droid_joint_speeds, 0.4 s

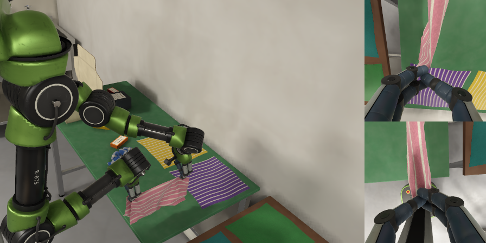R joints -9 -19 123 38 -89 100, 360 -113 193, 15 0 -99, 0 -100 0, 0, tips 0 -7 144, 12 -4 145, -12 0 146. L joints -40 47 34 -35 -101 -48, 593 -113 195, 15 0 -99, 1 100 1, 0, tips 0 1 143, 12 -3 147, -12 2 145. Torso joints 842. Base. Camera -88 -890 1071, 55 66 -52, 80 -60 9

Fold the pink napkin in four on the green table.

[-0.02, -0.09, 0.09, -0.01, 0.03, 0.00, 1.00, 0.000, 0.000, 0.000, 0.000, 0.000, 0.000, 0.000, 0.000, 0.000, -0.03, -0.17, 0.36, -0.03, -0.16, -0.07, 1.00, 0.000, 0.000, 0.000, 0.000, 0.000, 0.000, 0.000, 0.000, 0.000, 0.000, 0.113, 0.000, -0.001]
